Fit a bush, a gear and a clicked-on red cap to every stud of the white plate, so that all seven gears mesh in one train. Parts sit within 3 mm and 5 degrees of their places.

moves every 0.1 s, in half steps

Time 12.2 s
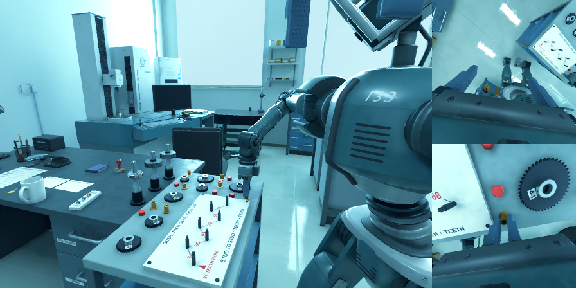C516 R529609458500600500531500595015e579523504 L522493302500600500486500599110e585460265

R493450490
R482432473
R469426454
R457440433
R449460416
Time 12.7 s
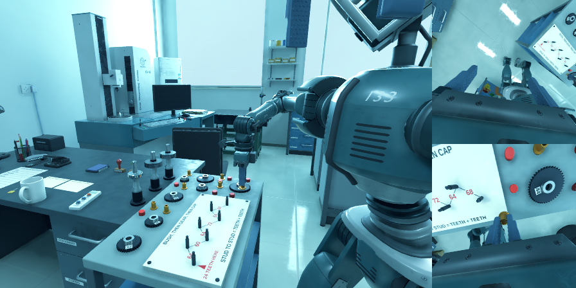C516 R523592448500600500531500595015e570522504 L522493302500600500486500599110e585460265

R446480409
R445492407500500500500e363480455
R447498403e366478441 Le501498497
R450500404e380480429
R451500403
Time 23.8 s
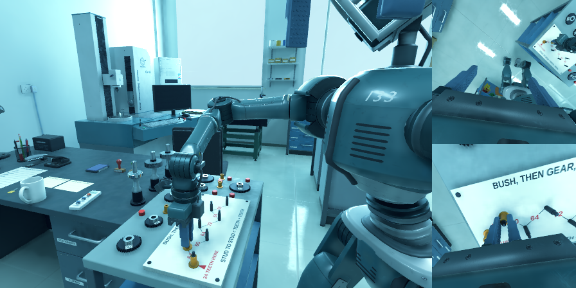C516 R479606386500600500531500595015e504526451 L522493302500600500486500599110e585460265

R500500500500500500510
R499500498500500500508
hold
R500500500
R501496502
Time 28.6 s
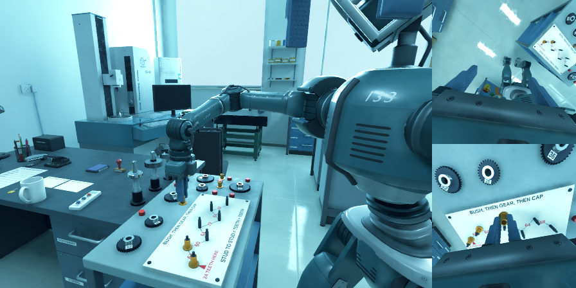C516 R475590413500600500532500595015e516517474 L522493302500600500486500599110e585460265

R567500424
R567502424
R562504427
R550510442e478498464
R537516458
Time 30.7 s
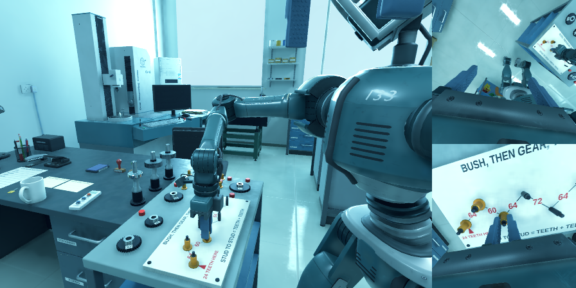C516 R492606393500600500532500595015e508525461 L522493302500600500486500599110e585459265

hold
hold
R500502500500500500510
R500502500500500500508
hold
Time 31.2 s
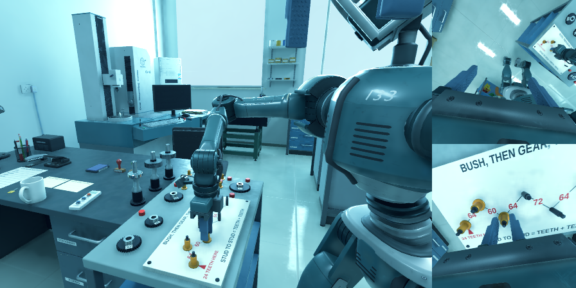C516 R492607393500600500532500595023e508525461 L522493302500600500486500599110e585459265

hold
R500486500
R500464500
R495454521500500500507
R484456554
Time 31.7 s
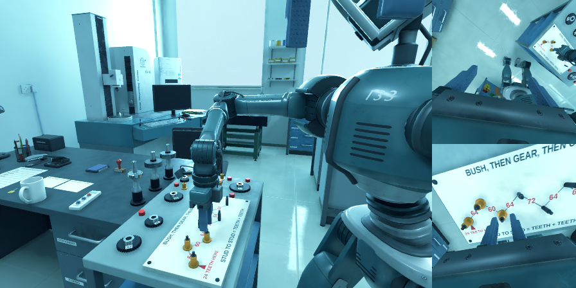C516 R491599396500600500532500595030e509522463 L522493302500600500486500599110e585459265

R474468583
R469484598
R470496602e550490563 Le500502500
R469500601
R468500599
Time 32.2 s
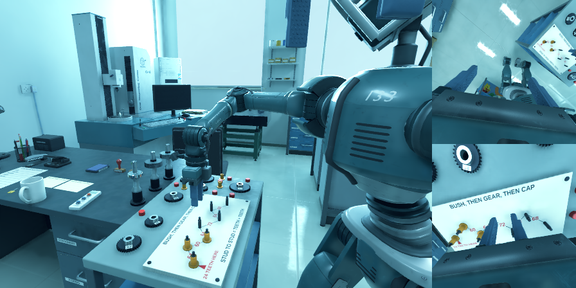C516 R484596420500600500532500595030e522519481 L522493302500600500486500599110e585460265

R470500602
R470500602
R469500601
R467500602
R469500601
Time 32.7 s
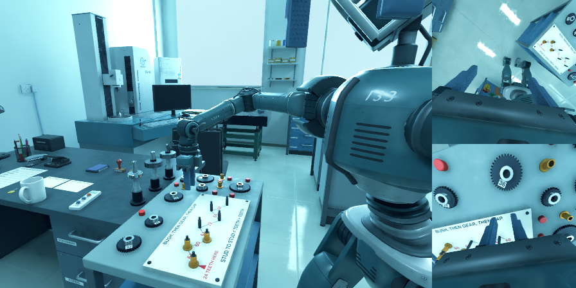C516 R475596452500600499532500595030e534520491 L522493302500600500486500599110e585460265

R469502601e520498515
R469506601e515498512
R469510601501500502500e509504506
R472518594e500506500
R477526573
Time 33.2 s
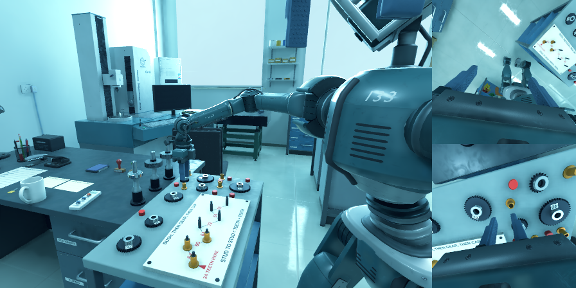C516 R467599479500600499532500595030e537521493 L522492302500600500486500599110e585460265

R486534543
R492530517
R497518507
R500508500
hold
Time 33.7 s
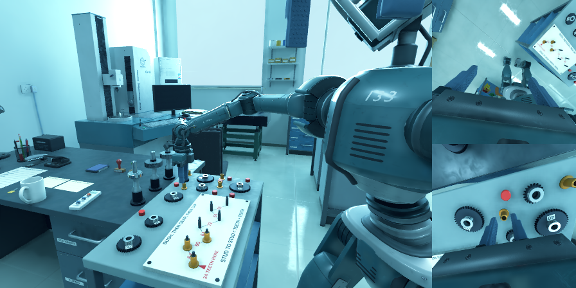C516 R466605483500600500532500595030e535523492 L522493302500600500486500599110e585460265

hold
hold
R500510500
R502520499
R502522499
R500518500
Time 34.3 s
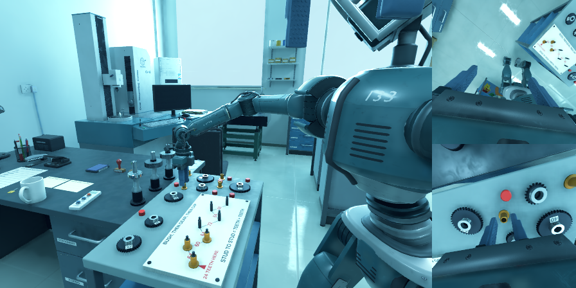C516 R466608482500600500532500595030e534524491 L522493302500600500486500599110e585460265

R500512500
hold
hold
R500498500500498500470
hold
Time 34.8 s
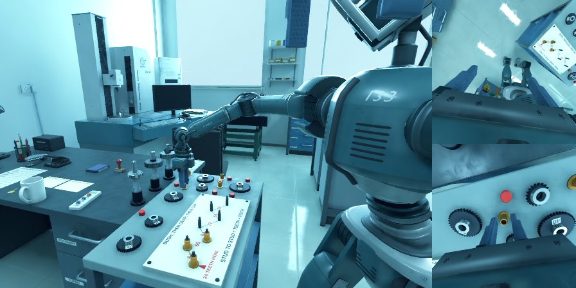C516 R466609482500600500531500595024e534524491 L522493302500600500486500599110e585460265

R500500500500500500500
hold
hold
hold
R502474496
R504448488
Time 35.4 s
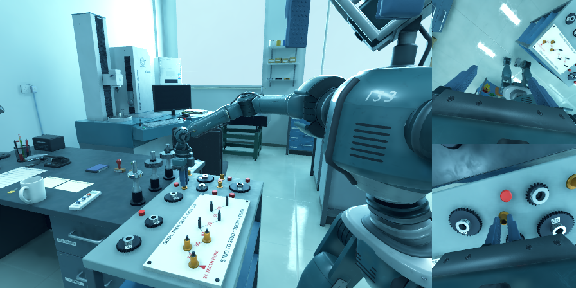C516 R466607482500600500531500595015e535524491 L522493302500600500486500599110e585460265

R508428466
R517426440
R525442418
R529464403
R529482396e485486488
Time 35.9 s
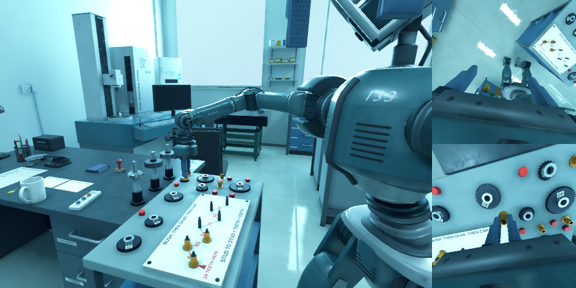C516 R471591464500600500531500595015e538519493 L522493302500600500486500599110e585460265

R528494392
R531498392
R531500392
R529502393
R530502391
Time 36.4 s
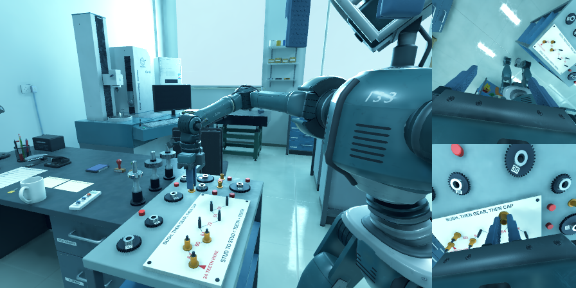C516 R479590434500600500531500595015e529517487 L522493302500600500486500599110e584460265

R530502391e449492453
R530504398
R524508414
R518514437
R509518467
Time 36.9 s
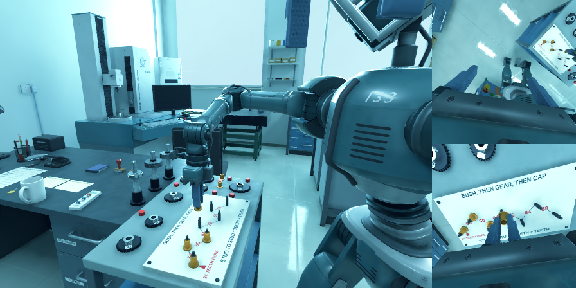C516 R486592409500600500531500595015e516517474 L522493302500600500486500599110e585460265

R503520491
R498516501
R498510501
hold
hold
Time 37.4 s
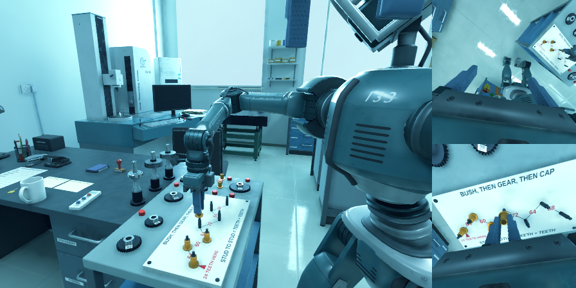C516 R486596408500600500531500595015e515519473 L522493302500600500486500599110e585460265

hold
R500512500
R502524499
R502534499
R500538500
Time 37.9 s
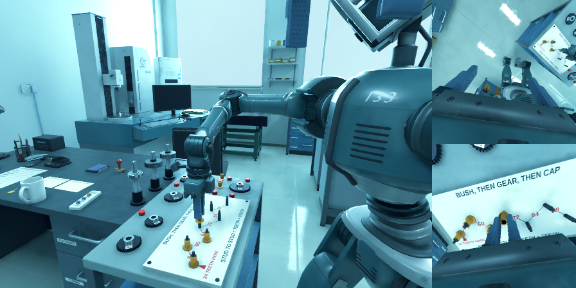C516 R486601408500600500531500595015e515521472 L522493302500600500486500599110e584460265

R500538500
R500530500
R500516500
R498506501
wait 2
R500500500
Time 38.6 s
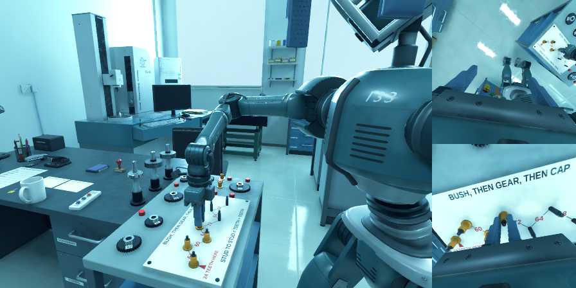C516 R486606408500600500531500595015e514524471 L522493302500600500486500599110e585460265

hold
hold
hold
R500500500500500500510
R500500500500500500508
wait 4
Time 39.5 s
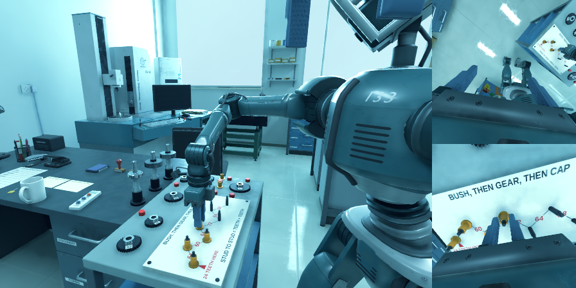C516 R486606408500600500531500595023e514524472 L522493302500600500486500599110e584460265

hold
R500482500
R498458504500500500507
R493456536500504500500
R488470578500512500500
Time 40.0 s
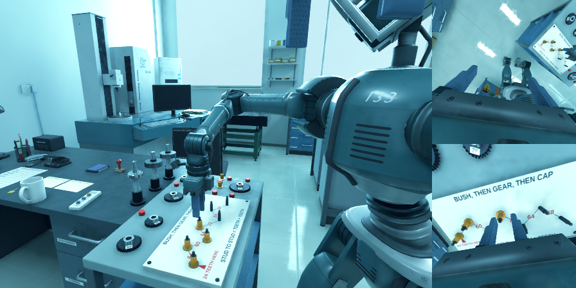C516 R485599413500600500533500594030e517521475 L522493301500600500486500599110e585460265

R483486603500514500500
R482494609500514500500
R482500609502514499500
R480500610502516499500e550498541
R480500610500516500500e549496537
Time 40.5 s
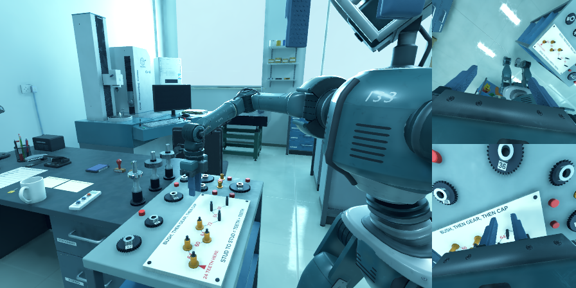C516 R480598444500600500547500588030e532520490 L522493302500600500486500599110e585460265

R480500610500514500500e545498530
R482502609500514500500e538502525
R481500607500516500500e531502518
R481500607503516501500e523500513
R480500610503514501500
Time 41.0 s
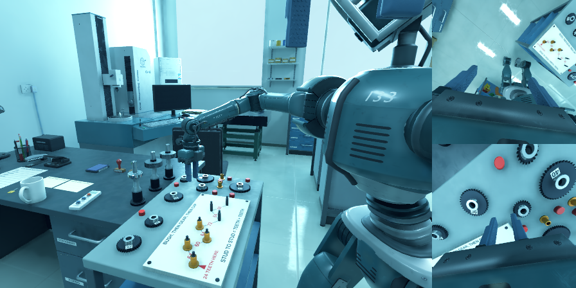C516 R476598471500600500558500582030e543520496 L522493302500600500486500599110e585460265

R480500610500514500500
R480500610500516500500
R480502610501518502500
R480504610501520502500
R481508607500518500500
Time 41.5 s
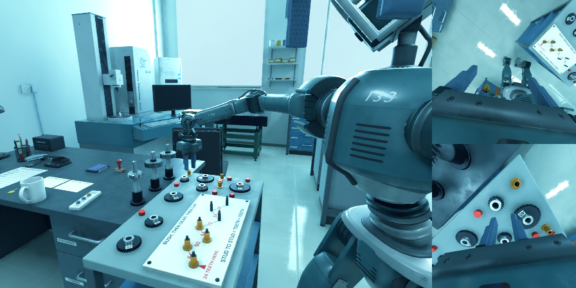C516 R470598505500600499571501570030e542522496 L522493302500600500486500599110e585460265

R482514602502514499500
R487522577
R492528546
R496524522
R497514507
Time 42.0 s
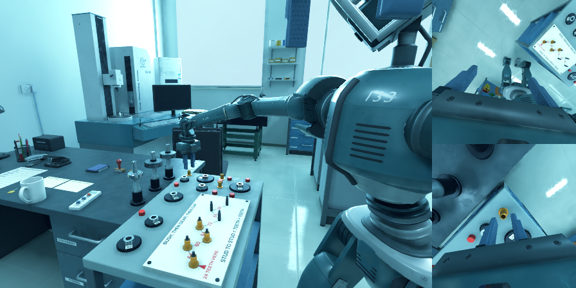C516 R468604520500600500574500567030e533527490 L522493302500600500486500599110e585460265

hold
hold
R498512501
R497524502
R497526499
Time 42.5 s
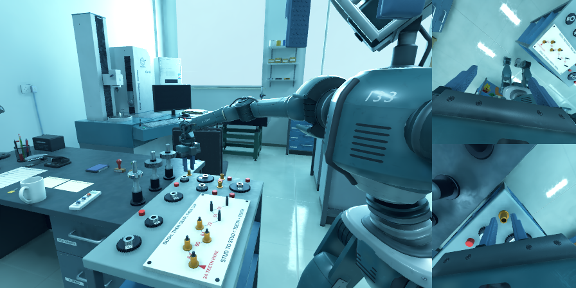C516 R468607520500600500574500567030e532529489 L522493302500600500486500599110e585460265

R499520498
R500510500
hold
hold
R500500500500500500470
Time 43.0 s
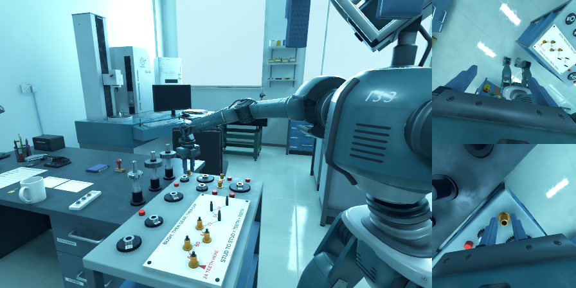C516 R467609520500600500574500567028e531530488 L522493302500600500486500599110e585460265

hold
hold
hold
hold
hold
R502476499
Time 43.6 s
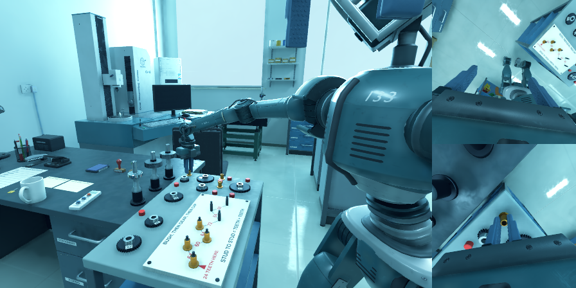C516 R467609520500600500574500567015e531530488 L522493302500600500486500599110e585460265

R503450491
R510432469e541450533
R519426446e555452538
R527440426500492500500
R530462412500484500500
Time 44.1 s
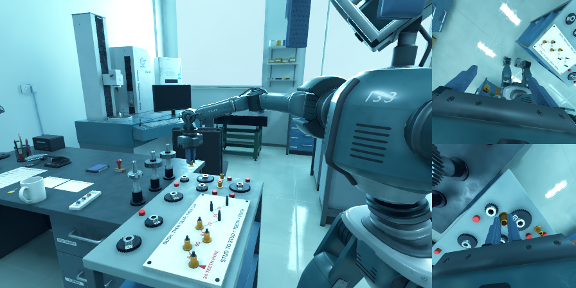C516 R472592506499600501572500570015e543520496 L522493302500600500486500599110e584460265

R533480403499480498500
R534490400499480498500
R534496397497482499500
R536500396497484499500
R536502399499486498500
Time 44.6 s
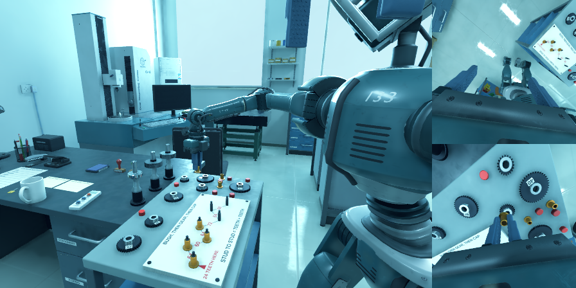C516 R481590478500600500559500581015e551520500 L522493302500600500486500599110e584460265

R534502397499486498500
R534500397500484500500
R536500396500484500500
R536500399499486498500e471492488 Le500500500
R535500402499486498500e463490484
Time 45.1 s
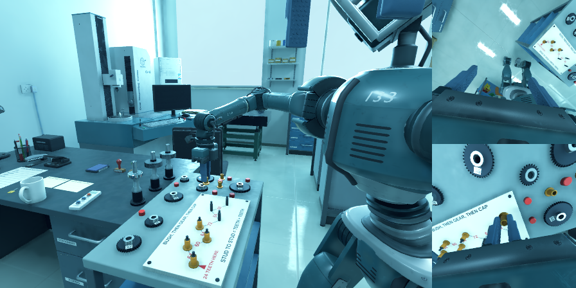C516 R491590450500600501547499588015e547520498 L522493302500600500486500599110e584460265

R534500400497482499500e456494477
R534502400497480499500e450494473
R534502400500482500500
R533504406500484500500
R528510421499490498500
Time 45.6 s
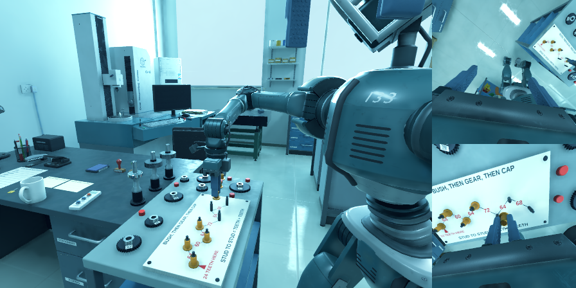C516 R500591423500600500532500595015e532518490 L522493302500600500486500599110e585460265

R520514443
R510518469
R502518492
R498516501
R498510501
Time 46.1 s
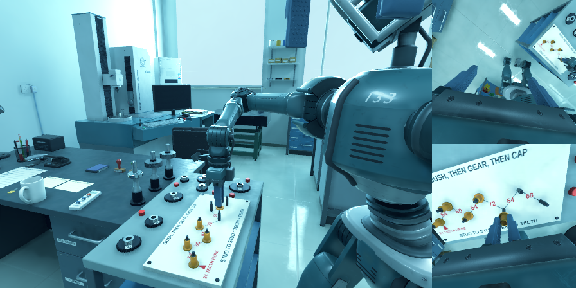C516 R502596417500600500532500595015e526520485 L522493302500600500486500599110e585460265

R500504500
hold
hold
hold
R498512501
R497524499
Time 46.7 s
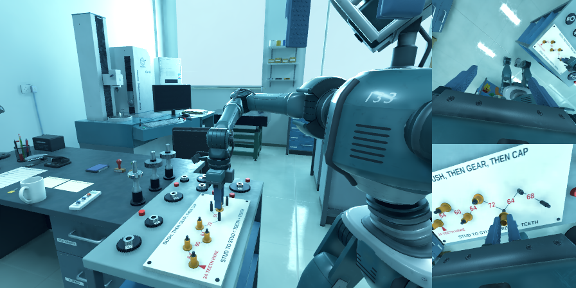C516 R501598417500600500532500595015e526521485 L522493302500600500486500599110e584460265

R499534498
R500538500
R500536500
R500530500
R500516500
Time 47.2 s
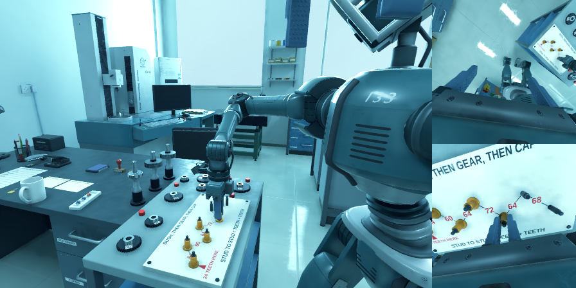C516 R501606417500600500532500595015e524524483 L522493302500600500486500599110e584460265

R500504500
hold
hold
R500502500500500500510
R500502500500500500508
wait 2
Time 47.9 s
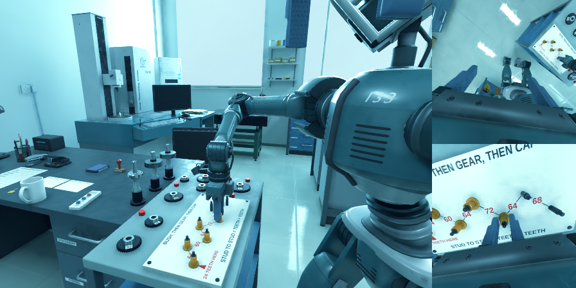C516 R501607417500600500531500595023e524525483 L522493302500600500486500599110e585460265

R500486500e500490500
R500466500e503478505
R501452519500500500507
R501452552
R503464580
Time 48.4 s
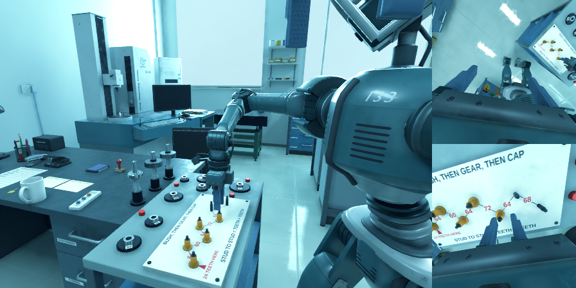C516 R501598423500600500531500595030e530520488 L522493302500600500486500599110e585460265

R504482596
R503496604
R504502606501500502500
R504502606
R504500606
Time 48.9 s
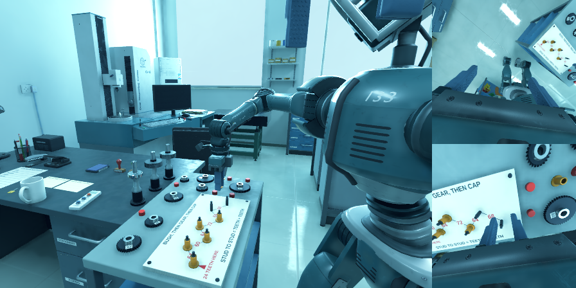C516 R503596451499600500531500595030e555521501 L522493302500600500486500599110e585460265

R503502604
R503504604
R503510601
R503520597
R501528577e523506502
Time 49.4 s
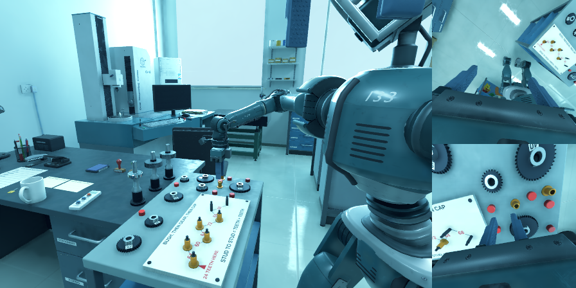C516 R504598479500600500531500595030e571522504 L522493302500600500486500599110e585460265

R500532546e506506498
R499528520e499502498
R499518506e494500499
R500508500
hold
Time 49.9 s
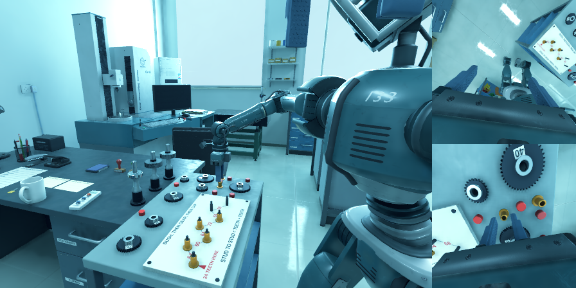C516 R504604485500600500531500595030e571523504 L522493302500600500486500599110e585460265

hold
R500512500
R500522500
R500524500
R500518500
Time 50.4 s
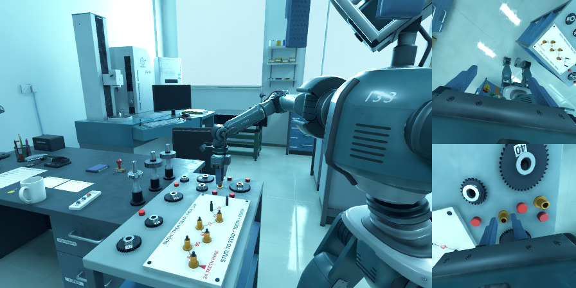C516 R504608485500600500531500595030e570523504 L522493302500600500486500599110e585460265

R500510500
R500504500
hold
R500500500500500500470
hold
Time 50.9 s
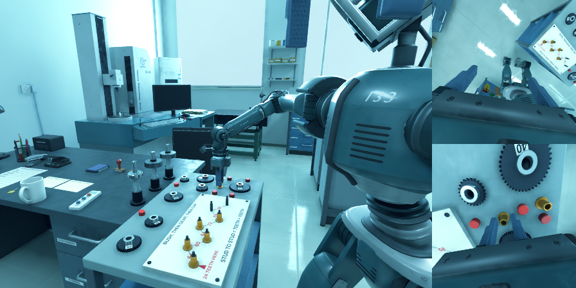C516 R504610485500600500531500595024e569523504 L522493302500600500486500599110e585460265

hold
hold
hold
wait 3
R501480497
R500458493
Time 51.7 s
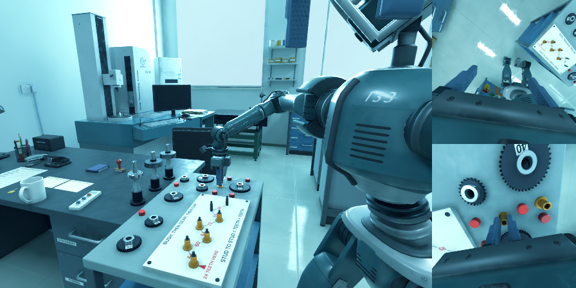C516 R504608485500600500531500595015e570523504 L522493302500600500486500599110e585460265

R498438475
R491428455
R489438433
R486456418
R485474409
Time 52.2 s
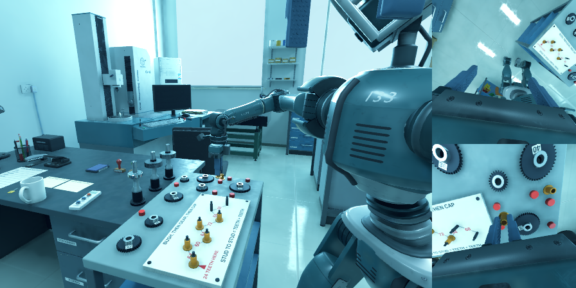C516 R502592471500600500531500595015e567522504 L522493302500600500486500599110e585460265

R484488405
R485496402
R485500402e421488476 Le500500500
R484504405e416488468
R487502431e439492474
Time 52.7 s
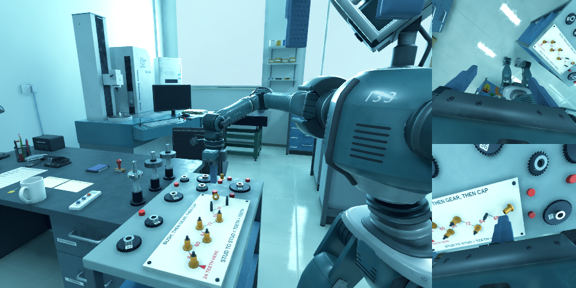C516 R497590444500600501532499595000e546519498 L522493302500600500486500599110e585460265

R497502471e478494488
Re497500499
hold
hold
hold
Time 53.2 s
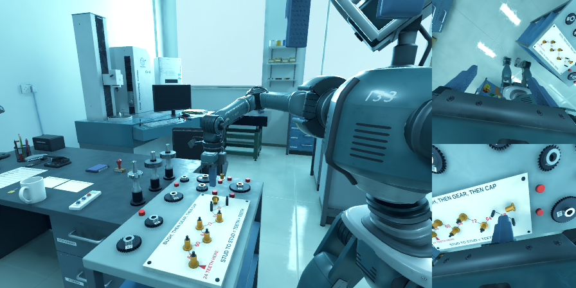C516 R497591441500600500532500595000e543519496 L522493302500600500486500599110e585460265

R500502500504508502530
R501502502508516504500
R501504502509522506500
R499504503510528508500
R499506503513532508500
